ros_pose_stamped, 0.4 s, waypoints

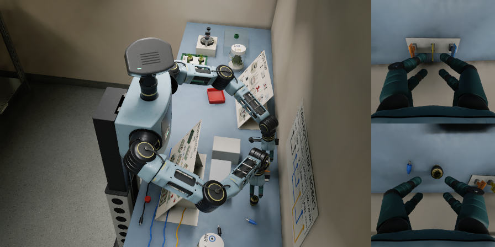R 522 -30 135, 12 -1 -99, 0 100 -1, 43, tips 19 -29 131, 19 29 131, -19 29 131, -19 -30 131. L 584 202 102, 17 -1 -99, 5 100 0, 23, tips 19 20 131, 19 -19 131, -19 -20 131, -19 20 131. Base. Camera 314 -931 1425, -9 69 -71, 99 15 2
right_pose: {position: {x: 0.5224, y: -0.0298, z: 0.1350}, orientation: {x: -0.002, y: 0.998, z: -0.003, w: 0.062}}
right_gripper: {position: 0.0428}
right_thumb: {thumb_x: 0.0187, thumb_y: -0.0295, thumb_z: 0.1311}
right_index: {index_x: 0.0186, index_y: 0.0295, index_z: 0.1310}
right_middle: {middle_x: -0.0186, middle_y: 0.0292, middle_z: 0.1314}
right_ring: {ring_x: -0.0186, ring_y: -0.0299, ring_z: 0.1310}
left_pose: {position: {x: 0.5842, y: 0.2023, z: 0.1016}, orientation: {x: 0.027, y: 0.996, z: -0.004, w: 0.085}}
left_gripper: {position: 0.0232}
left_thumb: {thumb_x: 0.0187, thumb_y: 0.0200, thumb_z: 0.1311}
left_index: {index_x: 0.0186, index_y: -0.0194, index_z: 0.1310}
left_middle: {middle_x: -0.0186, middle_y: -0.0197, middle_z: 0.1309}
left_ring: {ring_x: -0.0186, ring_y: 0.0198, ring_z: 0.1312}
base: {forward: 0.0000, left: 0.0000, turn_left: 0.000}

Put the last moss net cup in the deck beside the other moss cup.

right_pose: {position: {x: 0.5309, y: -0.0173, z: 0.1101}, orientation: {x: -0.004, y: 0.997, z: -0.001, w: 0.071}}
right_gripper: {position: 0.0432}
right_thumb: {thumb_x: 0.0187, thumb_y: -0.0297, thumb_z: 0.1311}
right_index: {index_x: 0.0186, index_y: 0.0289, index_z: 0.1316}
right_middle: {middle_x: -0.0186, middle_y: 0.0295, middle_z: 0.1314}
right_ring: {ring_x: -0.0186, ring_y: -0.0296, ring_z: 0.1318}
left_pose: {position: {x: 0.5842, y: 0.2022, z: 0.1011}, orientation: {x: 0.026, y: 0.996, z: -0.004, w: 0.086}}
left_gripper: {position: 0.0237}
left_thumb: {thumb_x: 0.0187, thumb_y: 0.0199, thumb_z: 0.1313}
left_index: {index_x: 0.0186, index_y: -0.0198, index_z: 0.1311}
left_middle: {middle_x: -0.0186, middle_y: -0.0205, middle_z: 0.1312}
left_ring: {ring_x: -0.0186, ring_y: 0.0202, ring_z: 0.1313}
